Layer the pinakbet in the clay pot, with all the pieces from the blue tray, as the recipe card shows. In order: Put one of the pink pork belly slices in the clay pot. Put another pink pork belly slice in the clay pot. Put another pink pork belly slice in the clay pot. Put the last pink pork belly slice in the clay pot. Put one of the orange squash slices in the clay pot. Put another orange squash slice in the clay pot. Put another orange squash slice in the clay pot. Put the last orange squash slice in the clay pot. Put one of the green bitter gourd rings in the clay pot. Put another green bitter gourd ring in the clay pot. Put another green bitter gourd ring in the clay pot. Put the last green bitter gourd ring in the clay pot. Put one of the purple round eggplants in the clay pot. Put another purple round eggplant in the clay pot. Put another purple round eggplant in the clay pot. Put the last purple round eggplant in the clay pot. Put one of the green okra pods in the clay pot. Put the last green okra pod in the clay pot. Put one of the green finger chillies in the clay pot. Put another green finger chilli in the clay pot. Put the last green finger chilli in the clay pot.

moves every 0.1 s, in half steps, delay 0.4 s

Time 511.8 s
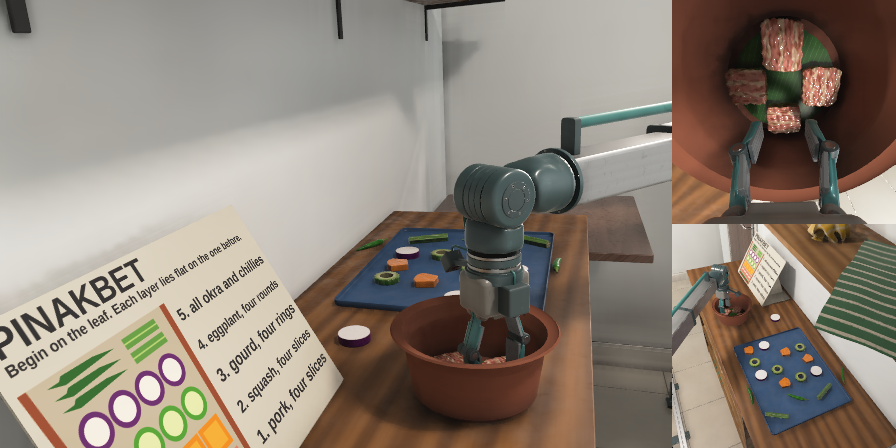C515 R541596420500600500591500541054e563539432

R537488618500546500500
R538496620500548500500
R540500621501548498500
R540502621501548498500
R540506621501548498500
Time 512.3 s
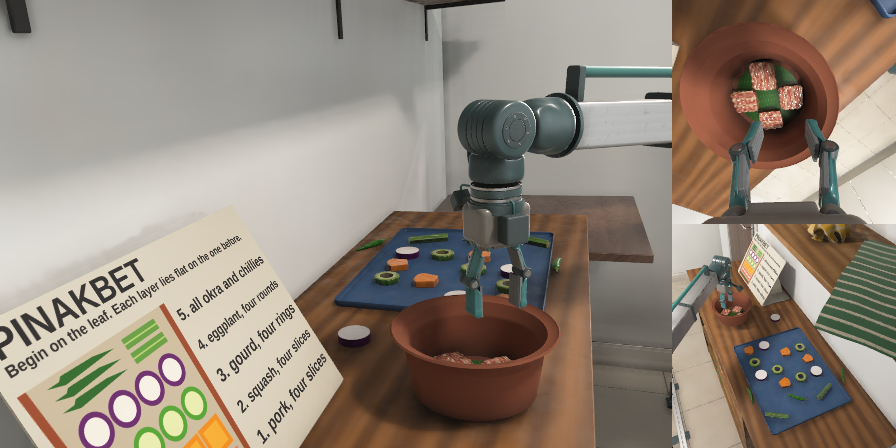C515 R546580434499600500595501530054e568525445

R538514620500548500500
R537526618500548500500
R536538615502548501500
R535550611502548501500
R535558606502548501500
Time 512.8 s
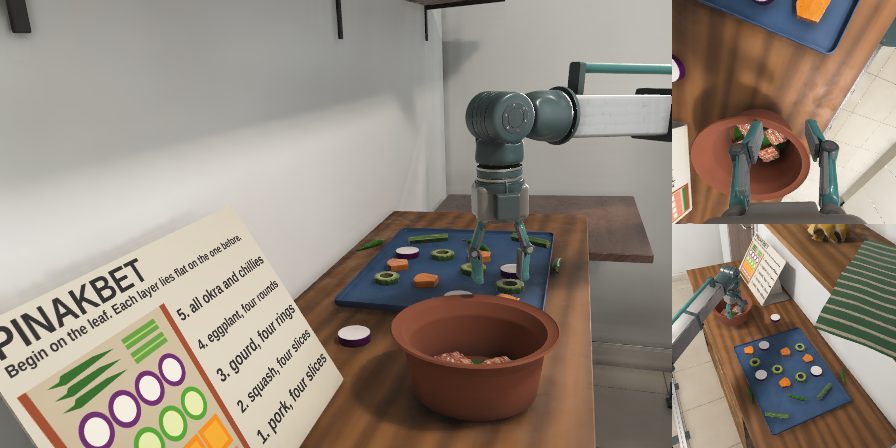C515 R554579459500600500600500496054e577525468

R533564601500546500500
R527558585500542500500
R520546565500536500500
R513530540500526500500
hold
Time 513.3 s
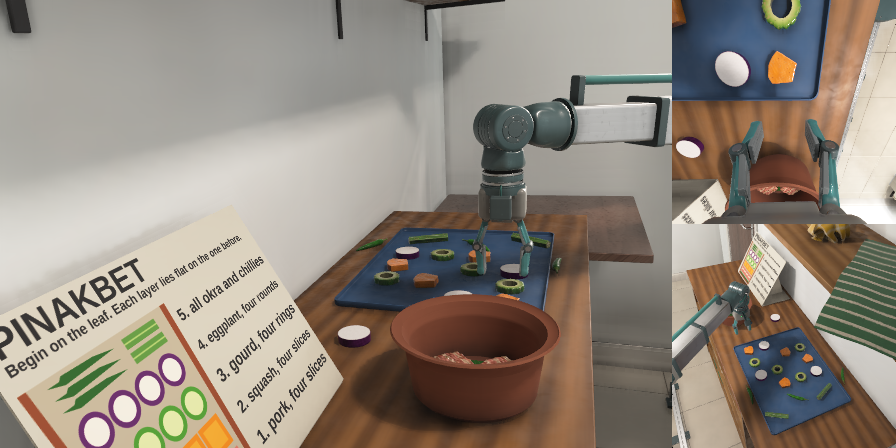C515 R562587482499600500593500463054e586532488

hold
hold
hold
R499516502501496498507
R499532502501492498500
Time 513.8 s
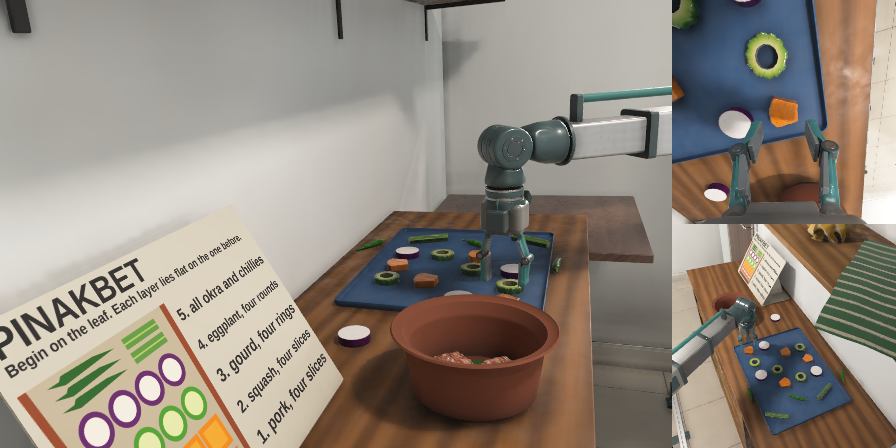C515 R566596495500600499582500442054e590540500

R499548502
R499552502
R502546501
R500536500
R500524500
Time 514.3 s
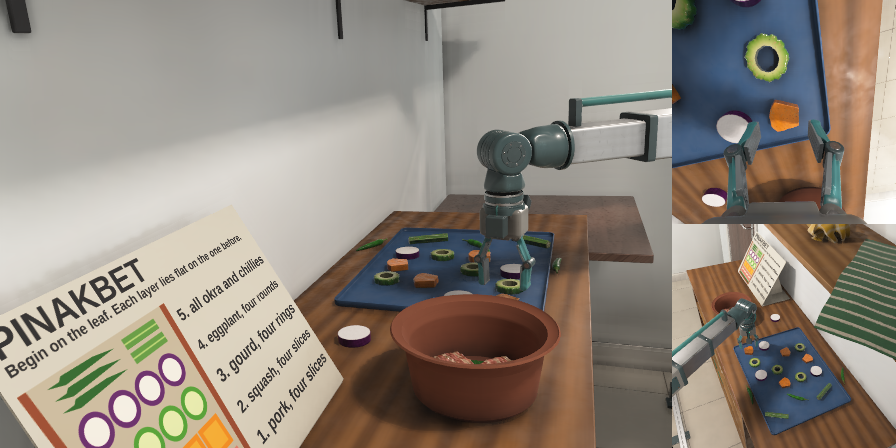C515 R566599495500600500583500444061e590541500

hold
hold
hold
hold
R500500500500500500479
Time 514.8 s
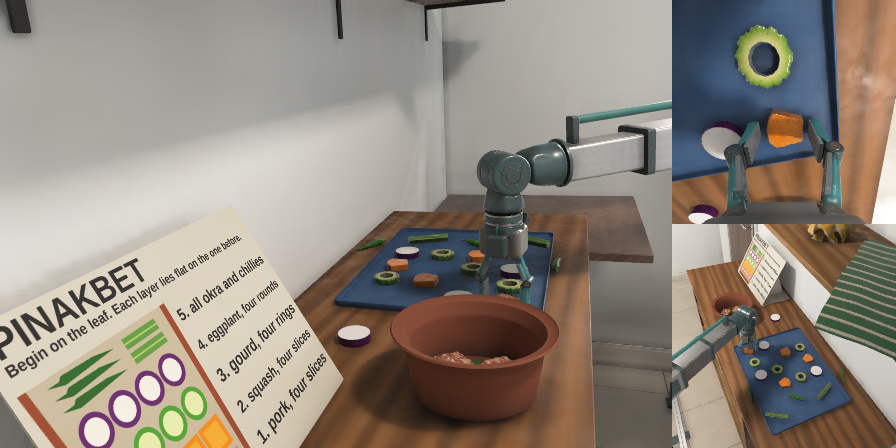C515 R566607495500600500583500445061e590549500

hold
hold
hold
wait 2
R500486500
R500462500
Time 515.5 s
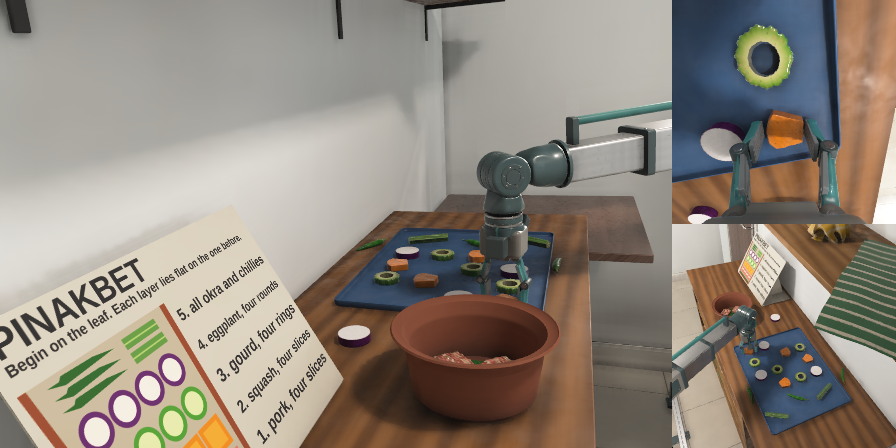C515 R566607495500600500583500445047e590549500

R497432488500490500500
R491404470500478500500
R483398443500466500500
R474404417500458500500
R467420395500456500500
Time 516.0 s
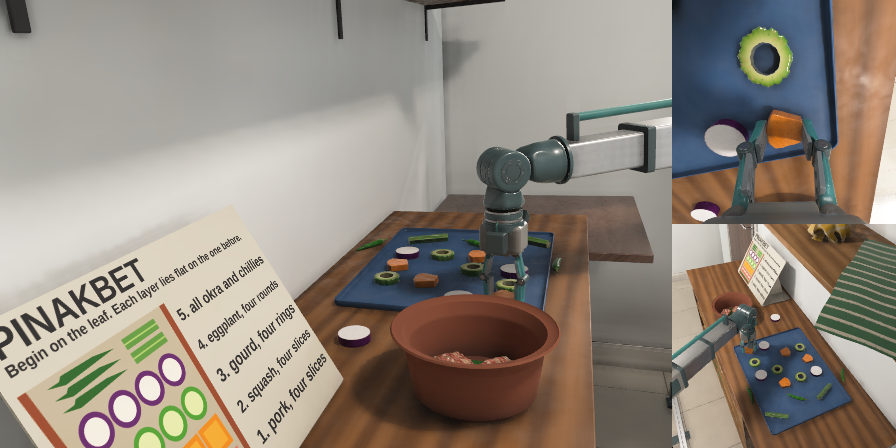C515 R566604495500600500583500445042e590548500

R461436381500454500500
R458450374500456500500
R458464369500456500500
R459476367500456500500
R458486365500454500500
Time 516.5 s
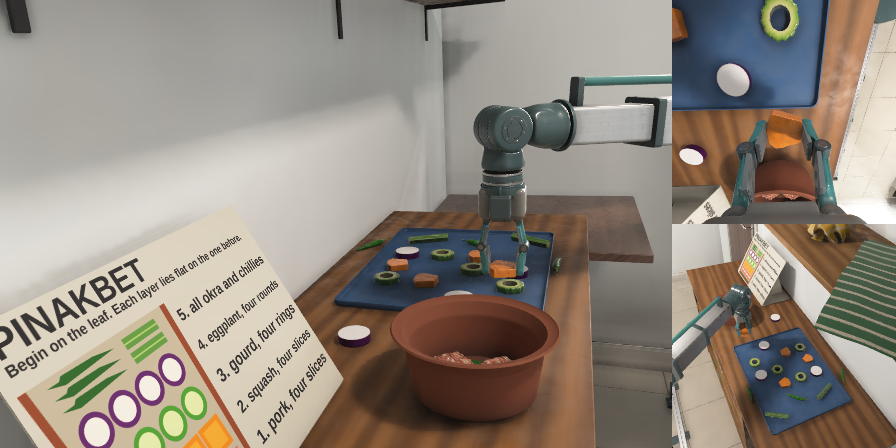C515 R561585481500600500594500467042e586532490

R458494363500454500500
R457498362500454500500
R457500362498456499500
R456500364497456501500
R460500374497458501500
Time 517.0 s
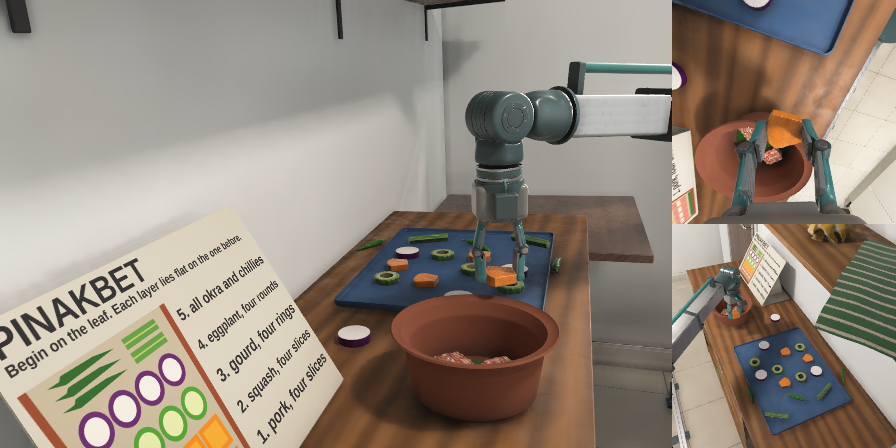C515 R552579454500600501600500498042e576525466

R468500397499462502500
R478500425500470500500
hold
hold
hold
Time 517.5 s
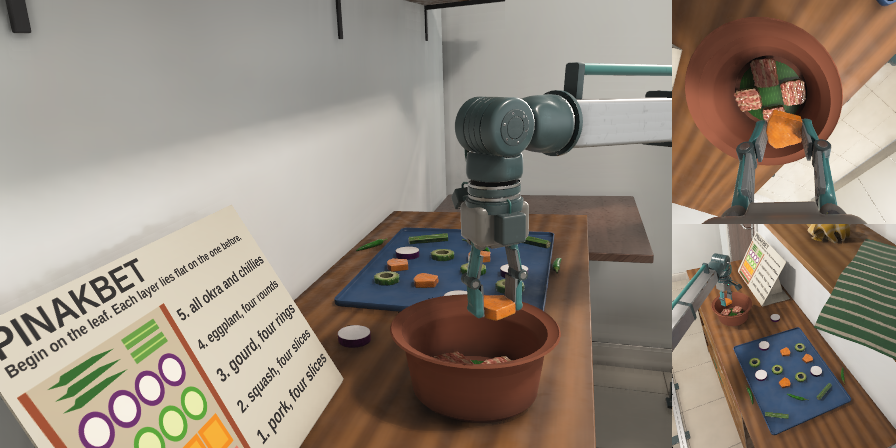C515 R544579427500600500596500529042e566524441

hold
R500524500
R498550499
R498576499
R498586499
R500590500
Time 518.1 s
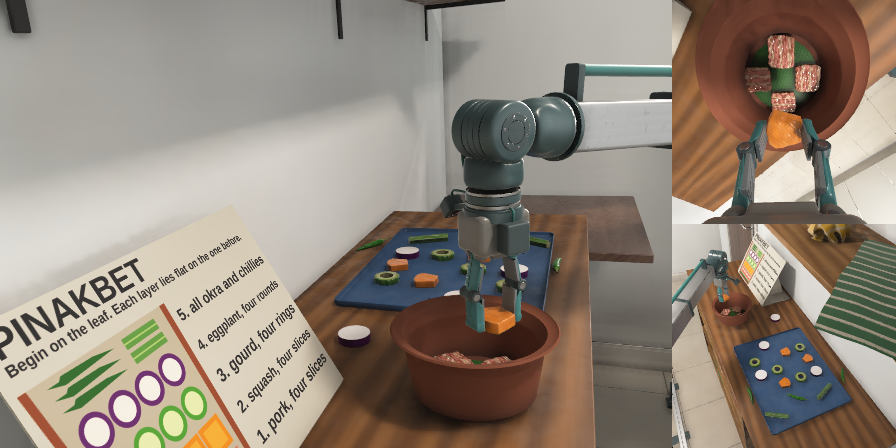C515 R541579420500600500592500539042e563524432

R500582500
R500568500
R500550500
R500530500
hold
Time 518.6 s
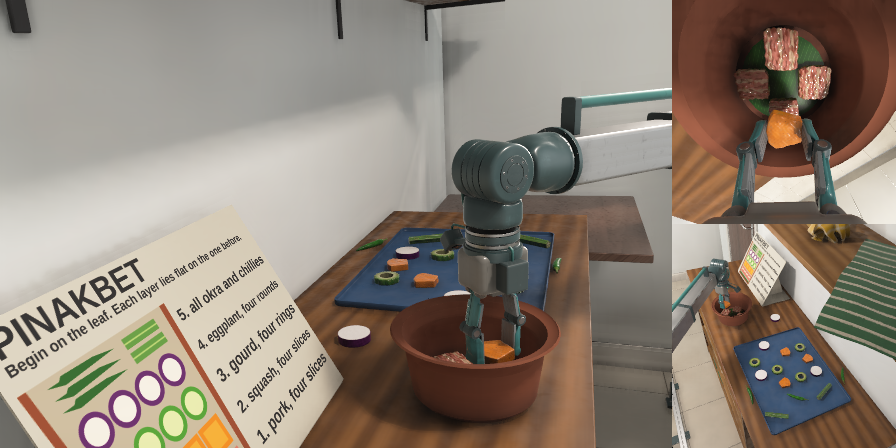C515 R541592420500600500592500539042e563536432

R500504500
hold
hold
R500502500500500500508
hold
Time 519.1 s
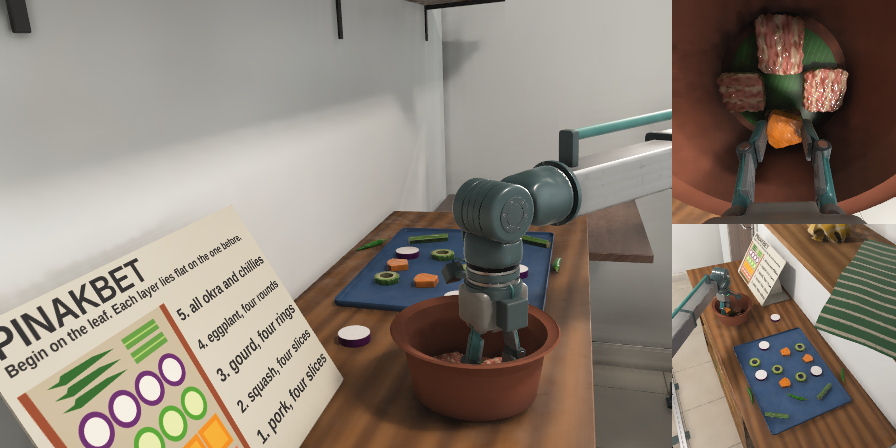C515 R541602420500600500592500539042e563545432

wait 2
R500486500
R500462500
R500428504
R501396513
R500388537500502500500
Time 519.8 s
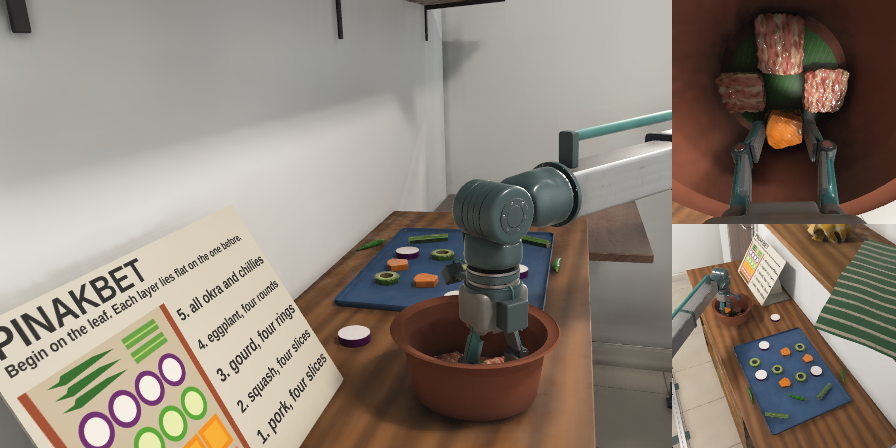C515 R541603420500600500592500539050e563546432

R496398570500508500500
R494428602500516500500
R492458625500524500500
R492482636500528500500
R492494640500530500500
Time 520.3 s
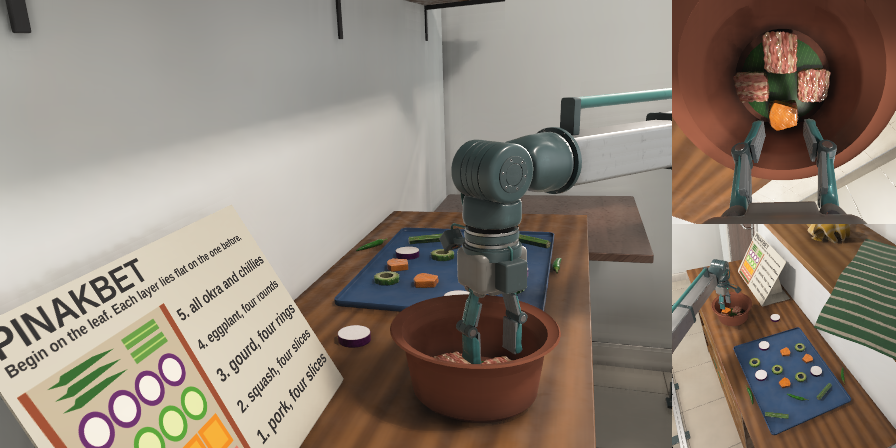C515 R541588422500600500592500539050e563533434

R492498642500532500500
R491500644500532500500
R491504644500532500500
R493510645500532500500
R492518642501532498500
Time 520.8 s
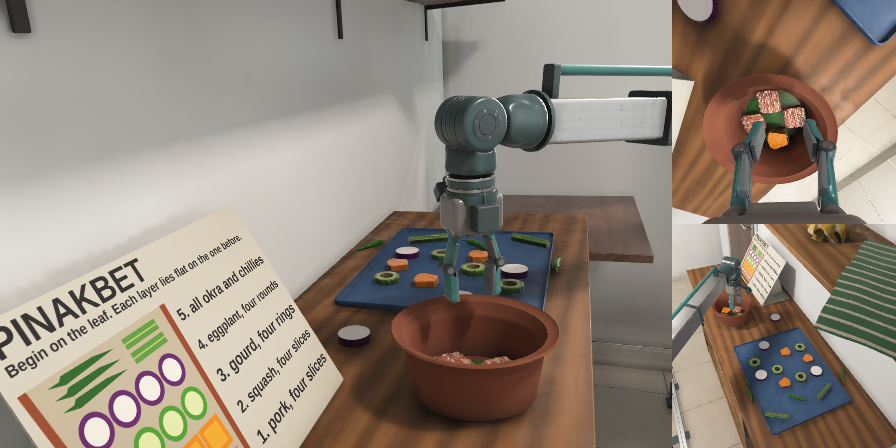C515 R540579446500600500597500524050e563525455

R492524640501532498500
R491532638502532501500
R493538638502532501500
R493542638502532501500
R491544638500532500500
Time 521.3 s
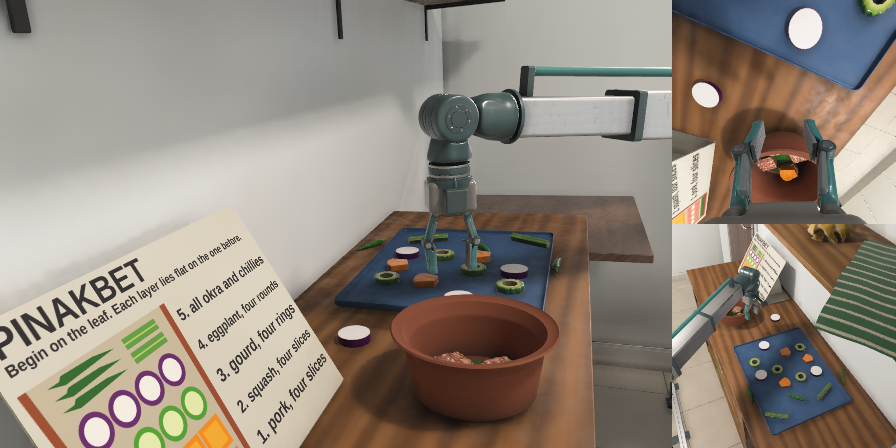C515 R538580475500600499600500502050e562526482

R492544636500532500500
R492544636500532500500
R492540625500530500500
R495534604502528501500
R497524573502522501500
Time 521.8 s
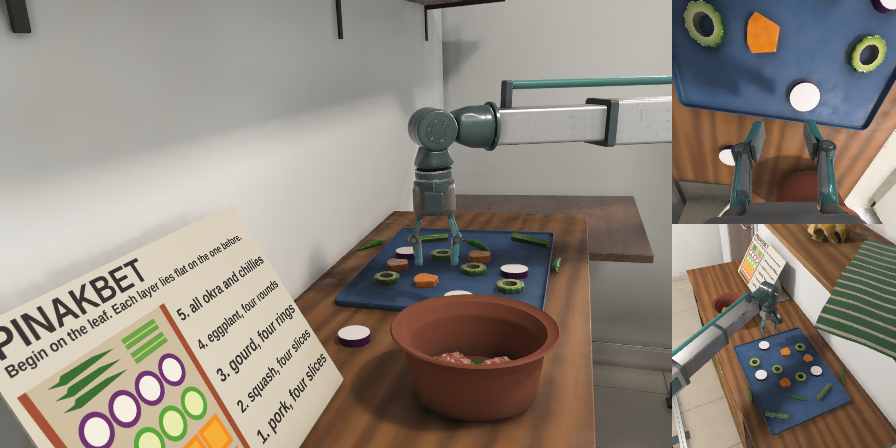C515 R537588503500600500598500479050e562532507

R498512540
hold
hold
hold
hold
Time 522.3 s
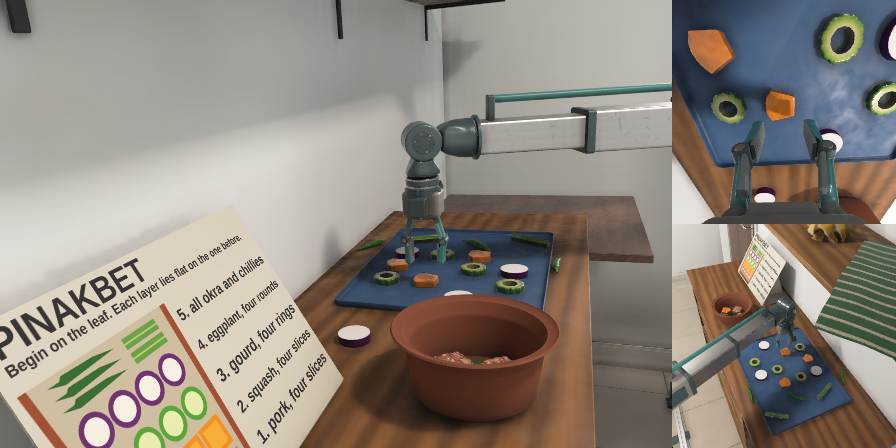C515 R536595527500600500591500459050e561539527

R500506500500498500511
R500510500500496500500
R501518503500494500500
R501526503500494500500
R501540503
R500550500
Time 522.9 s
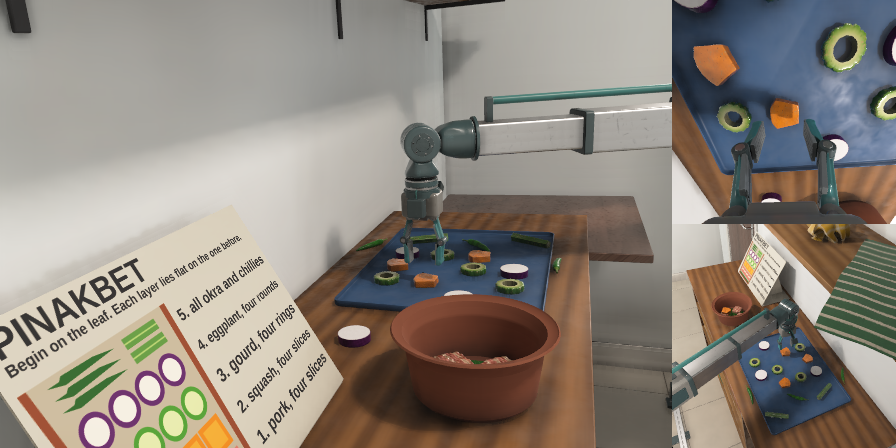C515 R536596529500600500590500457052e561540529

R500548500
R500538500
R500522500
R500510500
hold
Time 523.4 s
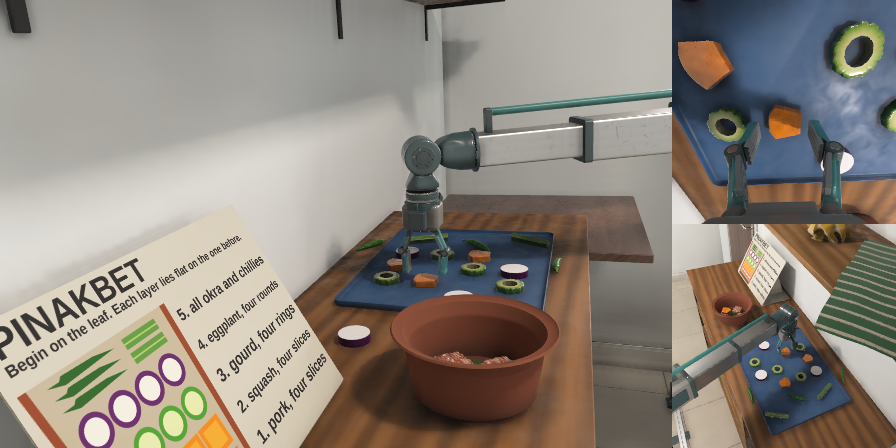C515 R536603530500600500592500460061e561545529

hold
hold
R500500500500500500479
hold
hold
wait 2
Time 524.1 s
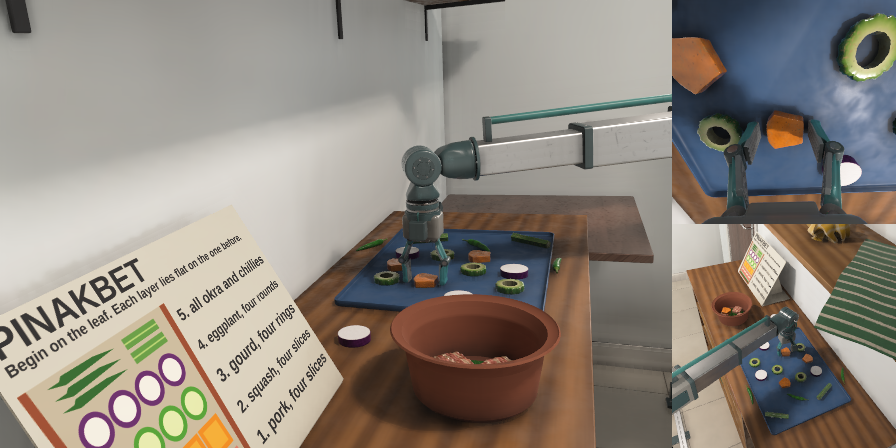C515 R536607530500600500592500460061e561549529

hold
R500488500
R500464500
R499436487500494500500
R499412467500484500500
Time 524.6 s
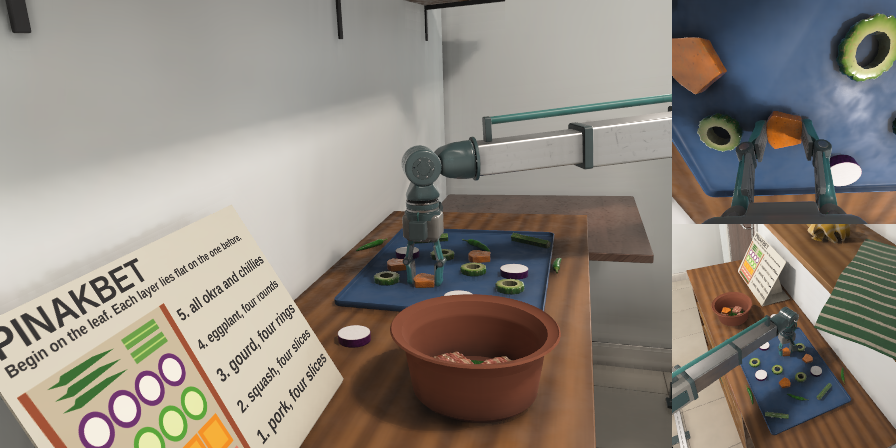C515 R536607530500600500592500460042e561549529

R499410436500476500500
R498420408501470498500
R497440386501468498500
R496456372500468500500
R496466368498468499500
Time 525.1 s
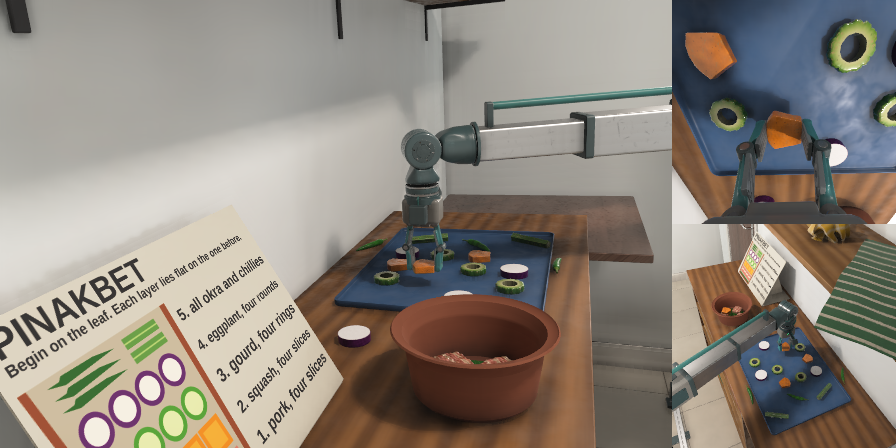C515 R535597527499600500594501465042e561542528

R496468368498468499500
R496468368498466499500
R496470366500466500500
R497474364500466500500
R497478364500468500500
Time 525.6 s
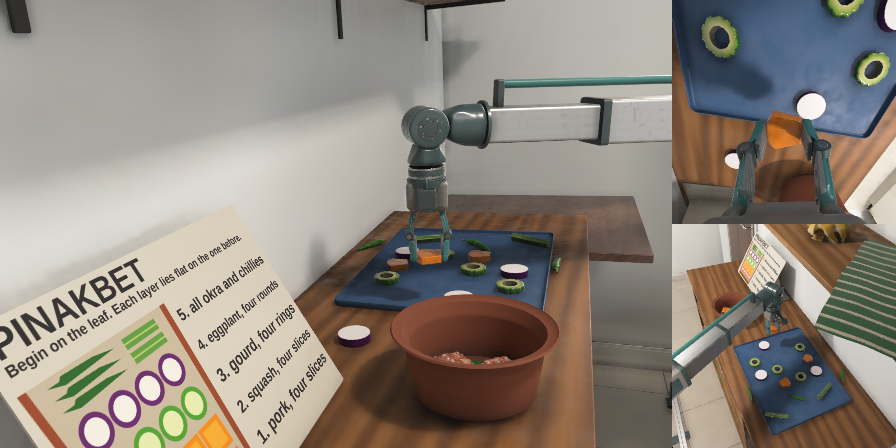C515 R535586503500600500599500486042e559531508

R495482363500468500500
R495488363498468499500
R495492363498468499500
R495496363498468499500
R497498375500468500500
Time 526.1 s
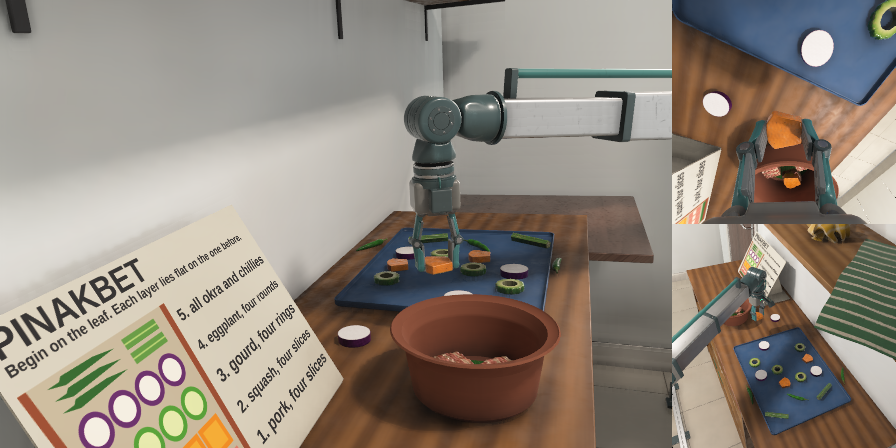C515 R534580476500600500600500510042e558526484

R497500394500472500500
R498500428500478500500
R500500459
hold
hold
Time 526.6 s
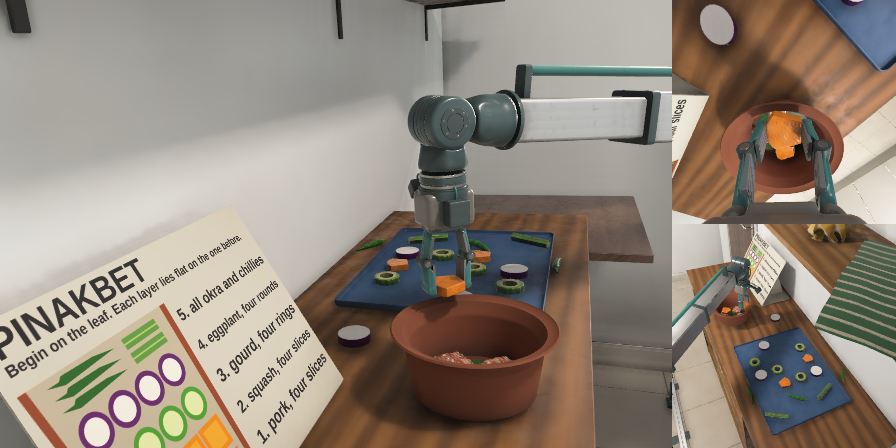C515 R532579449500600500595500532042e555524459

hold
hold
R498524499
R498550499
R500576500
R501588498499500502500
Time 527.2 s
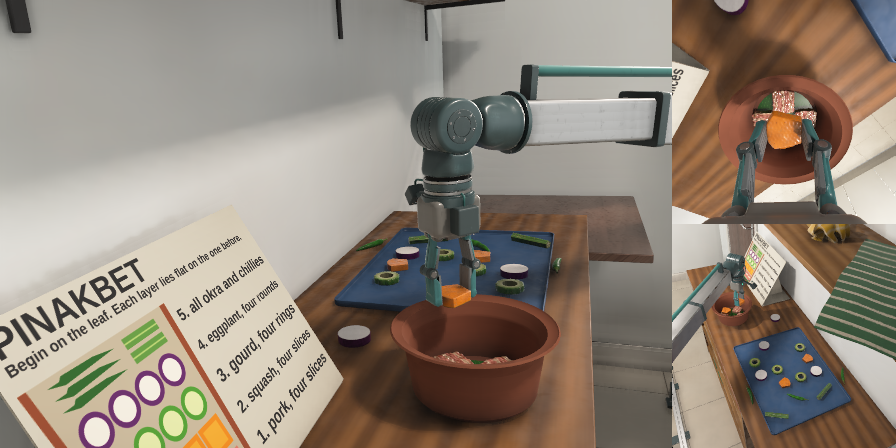C515 R532579441500600500592500539042e555524451

R501590498
R500584500
R500568500
R500550500
R502530501
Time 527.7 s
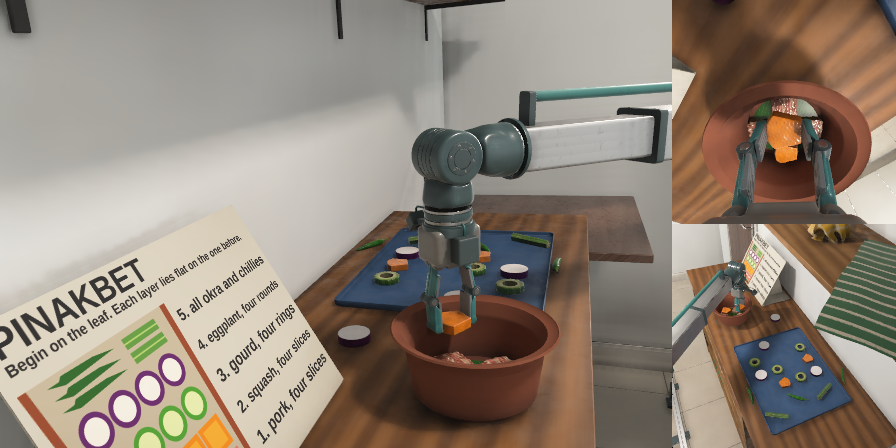C515 R532591441500600500592500539042e555533451

hold
R500504500
hold
hold
R500500500500500500508
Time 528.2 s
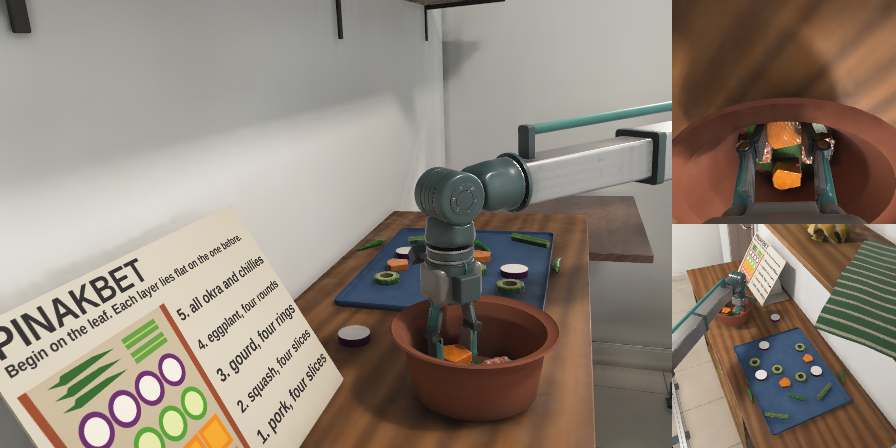C515 R532602441500600500592500539042e555545451

hold
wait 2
R500488500
R500464500
R499432502
R499398506
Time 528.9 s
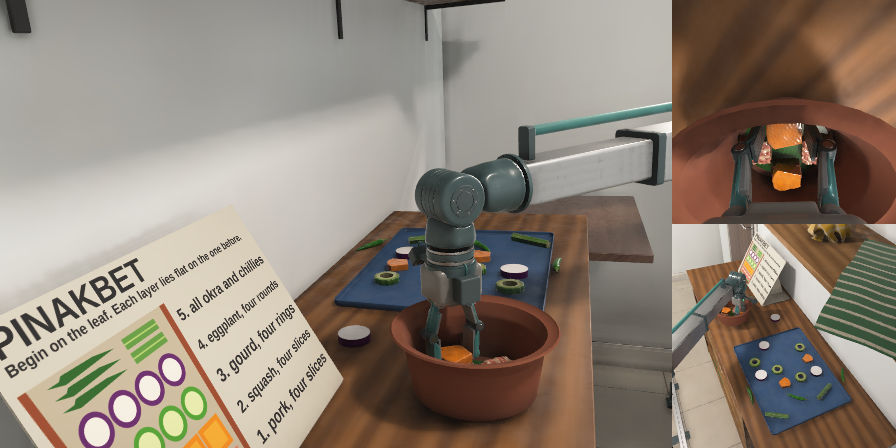C515 R532602441500600500592500539050e555545451

R498386525
R495390552500502500500
R494414585501506498500
R492446612501512498500
R489474628500516500500
